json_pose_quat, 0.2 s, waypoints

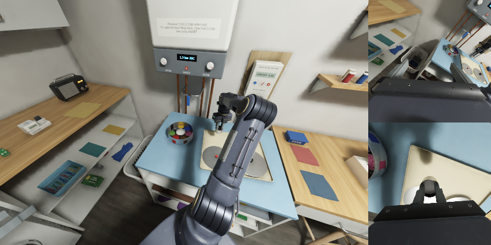R 330 -634 908, 0 0 -100, -48 -88 0, 24. L 395 230 1088, 58 -70 -41, -61 -71 35, 110. Base. Head -41 41. Camera 34 -57 1487, 56 -49 -66, -66 -75 0
{"right": {"position": [0.330, -0.634, 0.908], "rotation": [0.000, 0.968, -0.249, -0.001], "gripper": 0.024}, "left": {"position": [0.395, 0.230, 1.088], "rotation": [0.322, 0.817, -0.199, 0.435], "gripper": 0.110}, "base": [0.000, 0.000, 0.000], "head": [-0.720, 0.721]}

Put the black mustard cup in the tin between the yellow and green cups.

{"right": {"position": [0.373, -0.606, 0.908], "rotation": [-0.001, 0.969, -0.249, 0.000], "gripper": 0.028}, "left": {"rotation": [0.323, 0.817, -0.199, 0.435]}, "head": [-0.719, 0.721]}
